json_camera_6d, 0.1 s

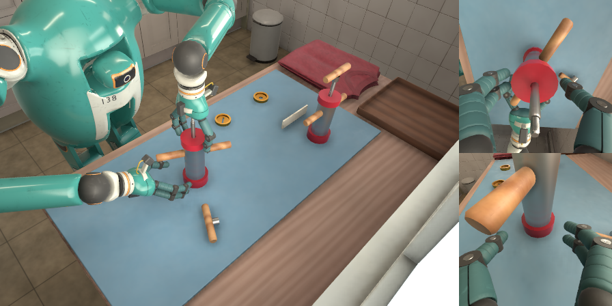R -151 64 967, 66 -7 74, 63 58 -51, 87, tips 0 -53 146, 12 51 146, -12 51 146. L -91 -39 908, -4 68 73, 72 52 -46, 77, tips 0 47 145, 12 -46 147, -12 -47 146. Base. Camera 1683, 4 -68 -73
{"right": {"position": [-0.151, 0.064, 0.967], "rotation": [0.402, -0.808, -0.429, 0.630, 0.585, -0.511], "gripper": 0.087, "thumb": [0.000, -0.053, 0.146], "index": [0.012, 0.051, 0.146], "middle": [-0.012, 0.051, 0.146]}, "left": {"position": [-0.091, -0.039, 0.908], "rotation": [0.694, -0.509, 0.510, 0.720, 0.525, -0.455], "gripper": 0.077, "thumb": [0.000, 0.047, 0.145], "index": [0.012, -0.046, 0.147], "middle": [-0.012, -0.047, 0.146]}, "base": [0.000, 0.000, 0.000]}

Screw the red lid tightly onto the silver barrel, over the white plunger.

{"right": {"position": [-0.151, 0.065, 0.968], "rotation": [0.403, -0.808, -0.429, 0.630, 0.585, -0.511], "gripper": 0.087, "thumb": [0.000, -0.053, 0.146], "index": [0.012, 0.052, 0.146], "middle": [-0.012, 0.052, 0.146]}, "left": {"position": [-0.091, -0.038, 0.908], "rotation": [0.273, -0.697, 0.663, 0.961, 0.221, -0.164], "gripper": 0.078, "thumb": [0.000, 0.048, 0.145], "index": [0.012, -0.047, 0.147], "middle": [-0.012, -0.047, 0.146]}, "base": [0.000, 0.000, 0.000]}
